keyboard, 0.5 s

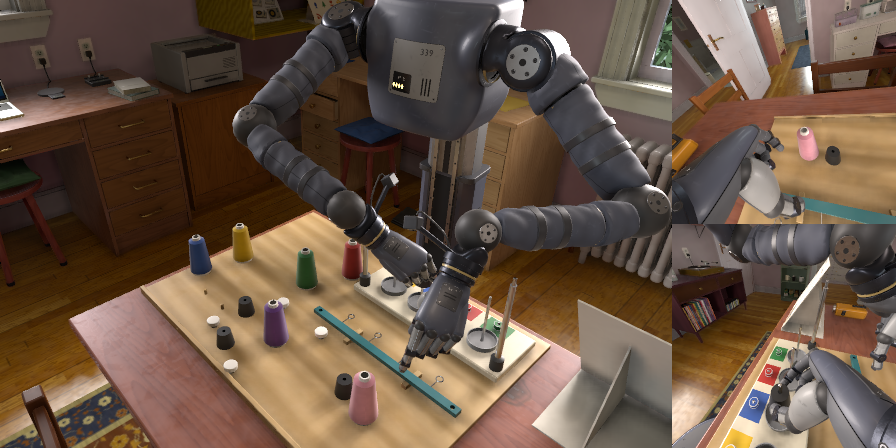R 177 632 843, 41 83 38, 68 0 -74, 15, tips 15 25 124, 15 65 125, 7 45 63, -10 42 56, -22 42 51. L 119 620 624, -33 94 10, 29 0 96, 48, tips 15 -3 124, 15 -90 125, 6 -44 74, -10 -40 66, -21 -39 59. Base. Camera 746, 0 52 85, 100 1 0

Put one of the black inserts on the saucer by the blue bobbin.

R> f47 x14 thumb -1 -10 2 index -2 10 3
